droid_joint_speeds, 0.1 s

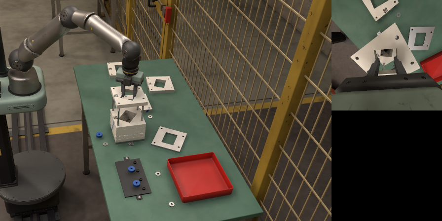R joints 21 40 -41 66 25 83 61, 480 -421 222, 0 0 -100, 87 -49 0, 40. Torso joints 485. Base. Camera 105 -1836 1281, 29 74 -61, 95 -29 10

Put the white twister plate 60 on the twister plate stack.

[-0.01, 0.03, 0.07, 0.20, 0.00, -0.24, -0.20, 0.54, 0.000, 0.000, 0.000, 0.00]
